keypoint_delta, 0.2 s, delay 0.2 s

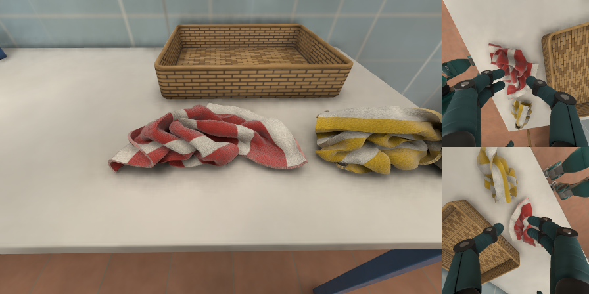R 137 -2 232, 1 100 1, -55 2 -84, 40, tips 0 -29 146, 12 28 147, -12 28 147. L -92 -5 281, -2 100 -1, 30 1 95, 35, tips 0 26 146, 12 -25 146, -12 -25 146. Base. Head 0 45. Camera 241, 0 71 71, 100 0 0

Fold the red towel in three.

R494523492509500487491500514t500501500i500500500m500500500 L522523514506500495496501509t500499500i500501500m500501500 E500499
